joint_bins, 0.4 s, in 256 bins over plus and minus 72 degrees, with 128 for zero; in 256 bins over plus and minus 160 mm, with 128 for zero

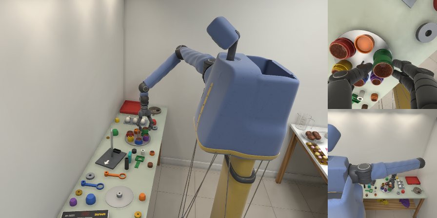R joints 87 76 -129 103 -49 3 -91, 497 -578 858, -9 20 -98, -91 -41 0, 49, tips 0 -36 177, 15 35 178, -15 36 178. Torso joints 921. Base. Camera 406 1218 1979, -3 -89 -46, -100 -1 8

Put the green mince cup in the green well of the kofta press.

122 128 134 126 128 128 127 58 128 128 128 128 128 128 128 128 128 129 128 128 128
